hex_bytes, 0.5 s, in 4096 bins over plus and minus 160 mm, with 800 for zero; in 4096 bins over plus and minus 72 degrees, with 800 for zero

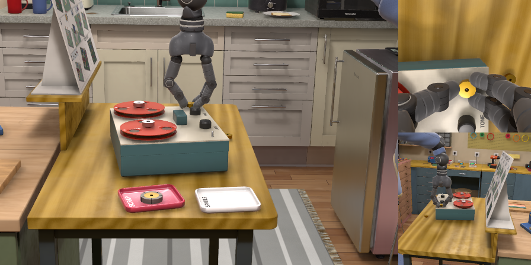R -14 410 1639, 0 100 0, 100 0 9, 11, tips 0 -18 176, 15 16 178, -15 16 178. Base. Camera 512, 1 29 96, 100 -2 0

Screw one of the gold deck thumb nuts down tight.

8188067FF7EF801DB9FFF800800800800800800800800800800800800
